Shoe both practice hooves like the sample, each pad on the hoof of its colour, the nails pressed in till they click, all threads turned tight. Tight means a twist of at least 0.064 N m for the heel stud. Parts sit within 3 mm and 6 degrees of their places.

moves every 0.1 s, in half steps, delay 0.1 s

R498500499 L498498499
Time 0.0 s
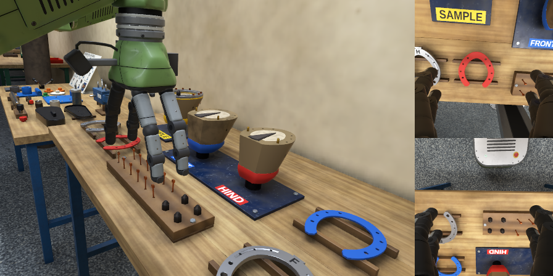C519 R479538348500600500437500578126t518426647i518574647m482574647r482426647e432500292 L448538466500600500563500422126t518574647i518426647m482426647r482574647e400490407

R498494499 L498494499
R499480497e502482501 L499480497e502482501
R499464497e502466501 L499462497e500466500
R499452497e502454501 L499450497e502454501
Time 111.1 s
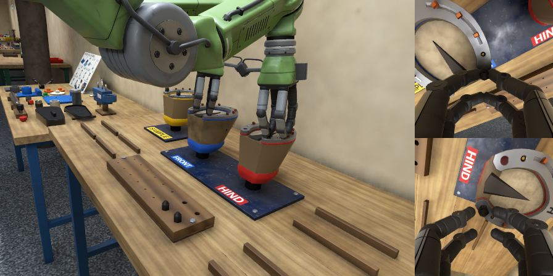C519 R540542397511599497531500595022t518481647i518519646m482518646r482482646e481502346 L499544439489599502487500401007t519511645i518489645m482495642r482505642e433479412

R500498514500384500500 L506498513502614501500
R496498514500384500500 L507498512500614500500e495530497
R494498513500384500500 L508498510500616500500e492534497
R489500512501384498500e499488494 L512498508500616500500e494532498
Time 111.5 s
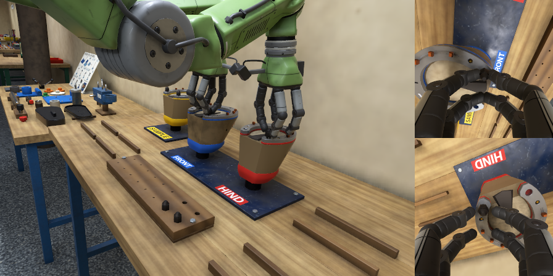C519 R539542400509599506449500586022t518481647i518519646m482519646r482481646e480501345 L501544442494599510418500443007t518511645i518489645m482495642r482505642e432485411

R486498510501384498500 L514498504502616501500t501476487i500534479m500526484r500475484
R484498506501384498500 L513498502502614501500
R485498504500384500500 L514498497500614500500
R483498501500384500500 L513498494500614500500
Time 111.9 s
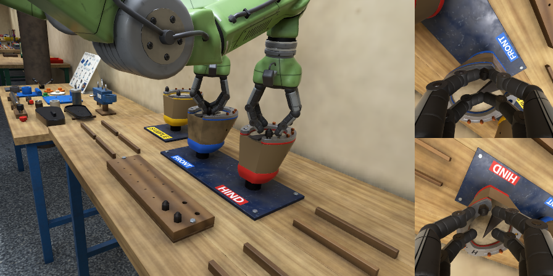C519 R537542403502599511402500519022t518481647i518519646m482519646r482481646e481498344 L505544443503599512403500522007t519511645i518489645m482495642r482505642e430490411

R482498498501384498500 L513498492500616500500i500533480m500525484r500476485
R484498494501384498500 L508498488500616500500
R484498492500382500500 L507498486502616501500t499477488i500532481m500524485r500476486
R486500488500384500500 L506498484502614501500
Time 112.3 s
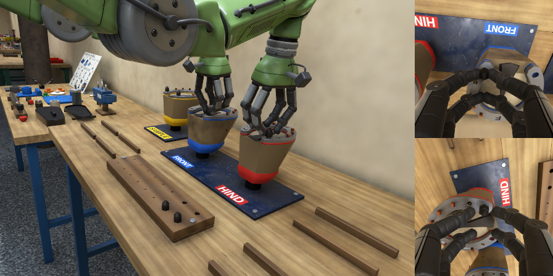C519 R533542402493599509421500438022t518481647i518519646m482519646r482481646e482494344 L507544441510599506452500588007t519511645i518489645m482495642r482505642e429494411

R487500487501384498500 L502498482500614500500
R491498484501384498500 L498498484500614500500
R494496484500382500500 L494498484502614501500t500478488i500531482m500523486r500477486
R498498484498382499500 L491498484502614501500t500479489i500530483m500522487r500478487
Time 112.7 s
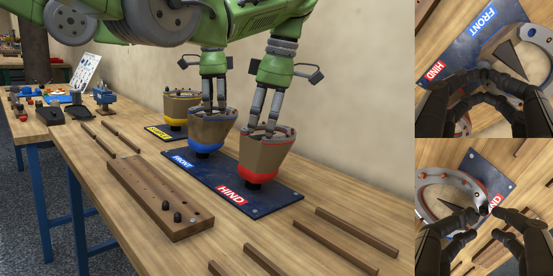C519 R532542399488599501495500400022t518481647i518519646m482519646r482481646e482488345 L508544437511599497532499595007t519511645i518489645m482495643r482505642e430495412

R501500484501384498500 L490498486499614502500e513506506
R504502483501384498500 L486498488499614502500e514506507
R504502486500392500500 L485498490502614501500e514504507
R504498493500430500500 L483498493502616501500i500529484m500521488r500479488e512502503
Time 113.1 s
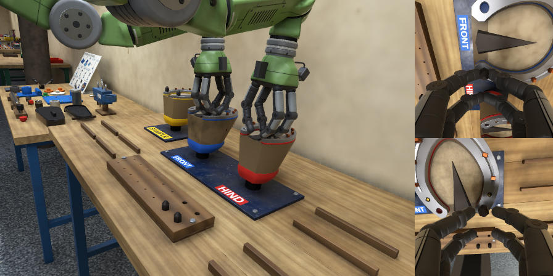C519 R533542395492599493570500429022t518481647i518519646m482519646r482481646e482483346 L505544435505599490592500540007t519511645i518489645m482495643r482505642e432496413

L483498496500608500500t500480490e512502503
R498498499 L489498498500568500500e509502504
hold
L498498499500504500500r500480489
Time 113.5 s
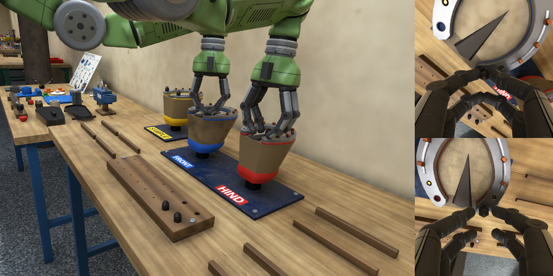C519 R533542395493599492578501437022t518481647i518519646m482519646r482481646e482483346 L503544434499599490599500489007t519512645i518489645m482495643r482505642e433497413

L498498499
Rt500504499i500498500m500498500r500502500 Lt500485493i500522489m500515492r500485492
R498502499498502499500t500506499i500496500m500496500r500504500 Lt500495498i500508497m500505498r500494498
R498502499498504499500t500505500i500496500r500504500 L498496499t500501500i500499500m500499500r500501500
R497502498t500504500i500495500m500496500r500504500 L498496499499500502500t500501500i500499500m500499500
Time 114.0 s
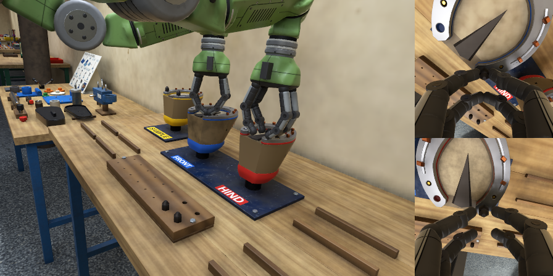C519 R533543395493599491577500436016t518485646i518517646m482517646r482483646e482483347 L503544434499599489599500489009t519512646i518488646m482494643r482506643e433497413

Rt500500501i500498500m500498500r500501500 L498496499499496502500t500502500i500499500m500499500r500502500
Rt500506498i500491497m500491497r500509497 L501496498500472500500t500502500i500499500m500498500r500502500
R498498499500506500500t500516492i500477489m500477489r500523489 L506496499501444498500t500503500i500497500m500497500r500503500
R496498502500528500500t500525486i500466479m500467480r500534480 L509496501500416500500t500502500
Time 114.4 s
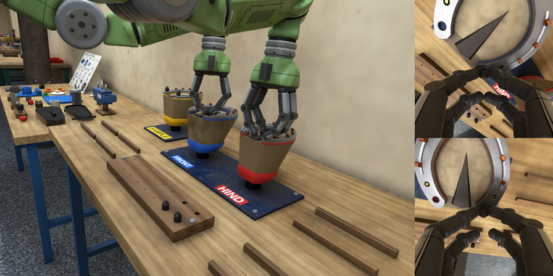C519 R533543395493599491576500435010t518487646i518513646m482510645r482490645e482483346 L504543434500599489600500502013t519515646i518486646m482492644r482508643e433496413

R494498506500558500500t500523487i500469481m500475484r500525484 L512496503500396500500t500502500i500497500m500494501r500505501
R493498510501586498500t500522489i500469483m500477487r500523487e503508499 L511498505500388500500i500498500m500493502r500507502
R492498512501606498500t500521489i500471484m500478488r500522487e502516497 L511498509500386500500t499502500i500498500m500493502r500507502
R496498514501614498500m500479488r500521488 L508498513501386498500m500495502r500505502
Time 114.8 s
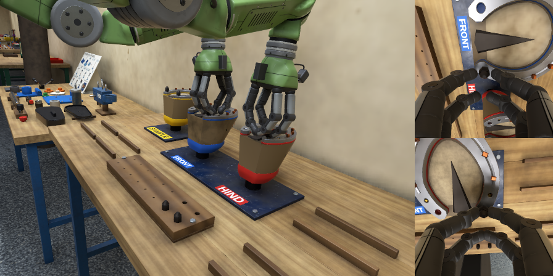C519 R532543397490599495538500407007t518489646i518512645m482505643r482495643e482486346 L507543435507599492571500570019t519517646i518483646m482486645r482514645e431495413

R498498513500616500500t500519490i500473485m500480489r500520489 L506500513501386498500m500497501r500503501
R503496514500616500500t500518491i500474486m500481490r500519490 L501498513500386500500m500498501r500502501
R506498513500618500500i500475487m500482490r500518490 L498498513500384500500
R508498510501618498500t500517492i500476488m500483491r500517491 L496498514500384500500
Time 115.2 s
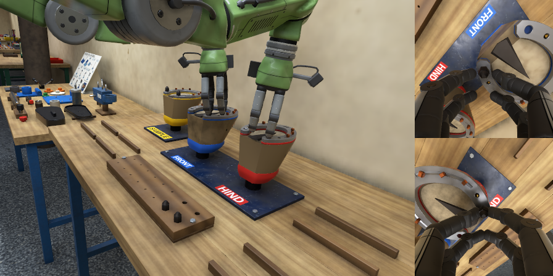C519 R532543400490599505456500410007t518489646i518512645m482505643r482495643e482492345 L508543439511599500496500600021t518519646i518481646m482482646r482518646e430493412

R512498508501618498500m500484491 L493496514500386500500
R513498506500616500500t500516493i500477489m500484492r500516492 L489498512500386500500
R513498502500618500500i500478489m500485492r500515492 L484500509500386500500
R513498499500618500500t501515493i500479490m500486493r500514493 L484498506500386500500
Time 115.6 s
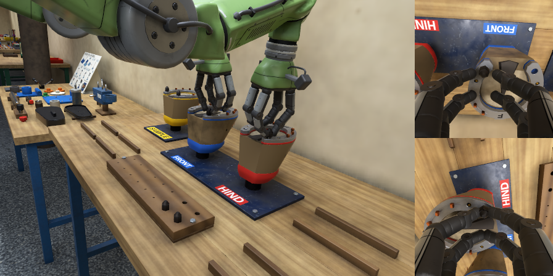C519 R535543402497599511403500474007t518489646i518512646m482505643r482495643e481498344 L506543442507599508423500564021t518519646i518481646m482482647r482518646e430490411

R514498497500618500500t501514494i500480491m500488494r500512494 L483498503501386498500
R514498493500618500500t501512494i500482492m500490495r500511495e501506503 L483498501500384500500e511490502
R512498489500616500500t500511495i500483493m500491496r500509496 L482498498500384500500e514488504
R509498487500616500500i500484493m500492496r500508496 L484496494500384500500e514478504
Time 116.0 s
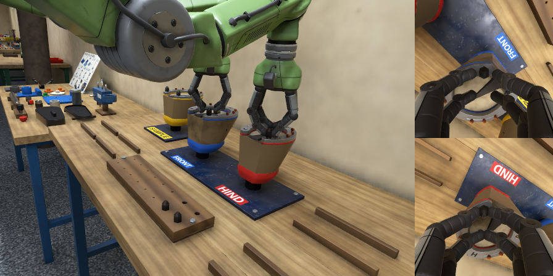C519 R538543402506599509417500556008t519489646i518513646m482506643r482494643e480500344 L503543443498599511401500486021t518519646i518481646m482482647r482518646e431487411

R506498484498616499500t500510496i500485494m500493497r500507497 L485498490500386500500e511472505
R504498483498618499500t500509496i500486494m500494497 L486498488500386500500e511472505
R501498484501618498500i500487494r500506497 L487498487500386500500e510474507
R497500483501618498500t500508497i500488495m500495498r500505498 L491498484500384500500
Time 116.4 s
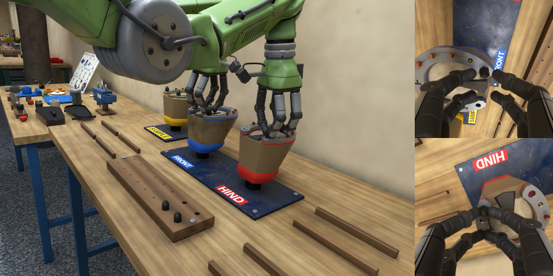C519 R540543399511599501488501599008t518488646i518513646m482506644r482494644e480501345 L500542441491599506444500417021t518519646i518481646m482482647r482518646e433481412

R494498484500616500500 L494500484500384500500
R491498484500616500500m500495498 L498500484500384500500
R489500488500616500500m500496498r500504498 L501502484500392500500
R485500490500616500500t500507497i500490496m500497499 L501500488500432500500
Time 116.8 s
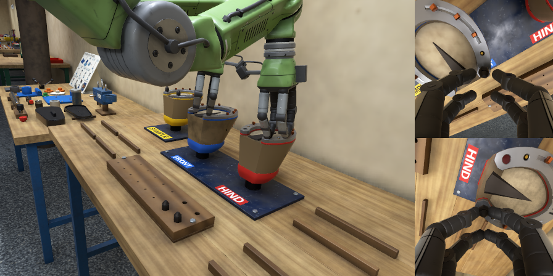C519 R539543395509599492567500575009t518488647i518513646m482506644r482494644e481502347 L500543438489599497524500403021t518519646i518481646m482482647r482518646e434475413

R486498493500608500500i500491497r500503499 L499500494500474500500
R489498495500570500500t500506497m500498499r500502499
hold
R498498499500504500500
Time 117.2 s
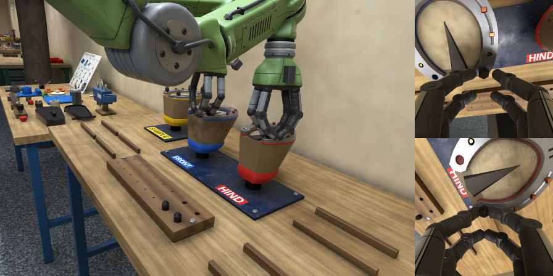C519 R537543394502599488598500521009t518488646i518513646m482507644r482494644e483502348 L500543436490599495544500410021t518519646i518481646m482482647r482518646e434475413

Rt500508497i499489495m500495498r500505498
Rt500507497i500490496 Lt500499500i500502500m500503500r500498500
Rt500503499i500497499m500498499r500502499 L496500499t500496500i500504500m500505500r500496500
Rt500499500i500501500m500501500r500499500 L496502499501502498500
R497496498503500499500t500499500i500502500m500502500r500498500 Lt500496500i500504500m500504500r500496500
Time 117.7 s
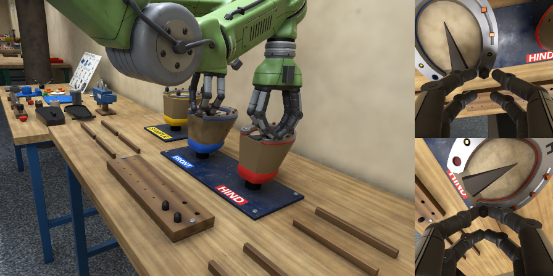C519 R537543394502599488598500521010t518487647i518513646m482507644r482494644e483501348 L500543437490599495543500410017t518516646i518484646m482485647r482516646e433475413

R499496497503496499500t500498500i500502500m500502500r500498500 Lt500496500i500504500r500496500
R503496499500472500500t500498500i500502500m500503500r500497500 Lt500495498i500509497m500510496r500491497
R506496502500444500500t500496500i500504500m500506501r500494501 L498498499500504500500t500485493i500522489m500523488r500478489
R507496504500414500500m500507502r500492502 L496498502500528500500t500477487i500534479m500533479r500468480
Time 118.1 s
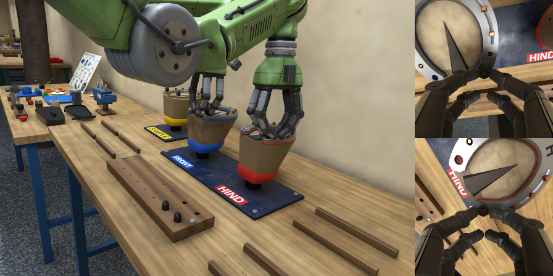C519 R537543394504599490594500534015t518485647i518515646m482509644r482491644e482502348 L500543437490599495543500410010t518513646i518487646m482492645r482509645e433475413

R509496508500396500500t500497500m500507502r500493502 L496498507500556500500m500527483e503514499
R508496510500388500500m500505502r500494502 L498498511500584500500t500477488i500533480m500527483e504520498
R505498511500384500500m500504501 L498498513500604500500i500533480r500473483e502524497
R504498512501384498500e498498496 L501496513500612500500t500476487i500534479m500527482r500472482e498528496
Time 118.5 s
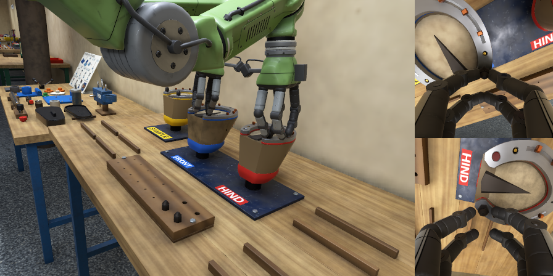C519 R540542396510599495545500589021t518481647i518518646m482517646r482483646e481501346 L499544439489599500497500400007t518511645i518489645m482496642r482506643e433479412

R500500514501386498500e494494491 L504498512500614500500t500477488m500527483r500472483
R498498513501386498500e496492492 L507498512501616498500t500478488i500533480m500526483r500473483
R494496513500386500500e501494496 L511498509501616498500t500479489i500532481m500525484r500474484e495516497
R491498511500386500500 L513498506502614501500i500531482m500524485r500475485
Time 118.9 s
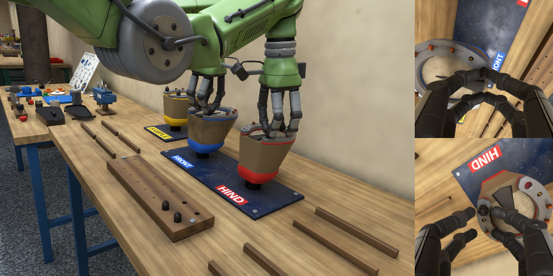C519 R540542400510599504464500593021t518481647i518518646m482519647r482482647e480500345 L501544442493599508424500435007t518511645i518489645m482496643r482506643e432484411

R488498511500384500500 L512498503502614501500t500480490i500530483m500524486r500476486
R486500507500386500500 L513498499500614500500m500523486
R484498506501386498500 L514498497500614500500t501481490r500477486
R482498502501386498500 L512498493500614500500i500529484m500522487r500478487
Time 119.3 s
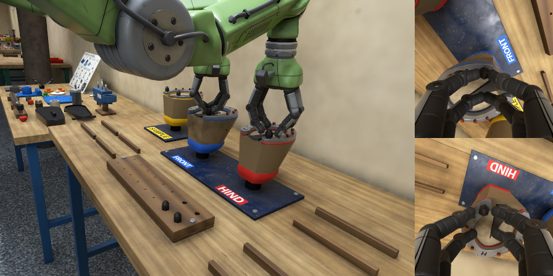C519 R538542402504599511406500535021t518481647i518518646m482519647r482482647e480498344 L504544443501599512401500512007t518511645i518488645m482496643r482506643e430488411

R482498498500384500500 L511498491500614500500t500482491i500528485m500521488r500478488
R483498493500384500500 L509498487500616500500i500527485r500479488
R484498492500386500500 L506498484500616500500
R485498490500386500500 L504498483500616500500i500527486m500520489
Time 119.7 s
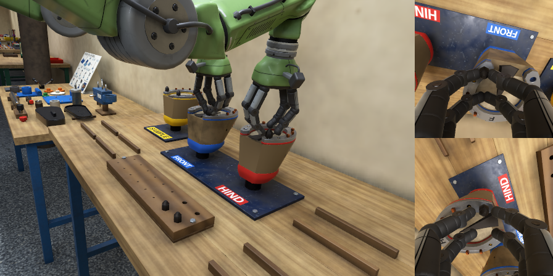C519 R534542402495599510411500454021t518481647i518518646m482519647r482482647e481494344 L507544441510599507442500582007t518511645i518488645m482496643r482506643e429492411

R488496489501384498500 L501498484500614500500
R490496486501384498500 L497498483500614500500t500483492i500526486r500480489
R491498484500386500500 L495498482502614501500
R495500482500384500500 L491498484502614501500i500525487m500519490r500481490
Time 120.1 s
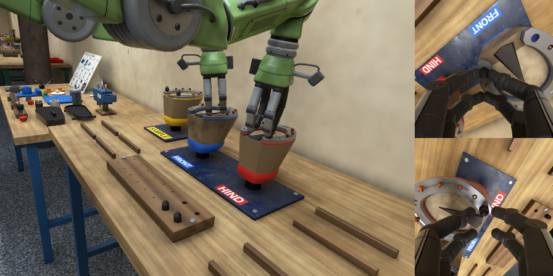C519 R532542399489599503475500403021t518481647i518518646m482519647r482482647e482489345 L508544438512599498521500598007t518512645i518489646m482496643r482506643e429493412

R499500483500384500500 L488498485500614500500t501484492i500524487m500518490r500482490
R503500485500386500500 L486498488500614500500i500523488m500517490
R504500486500392500500 L485498490502616501500t500485493i500522489m500516491r500483491
R503500492501430498500 L483498493502614501500
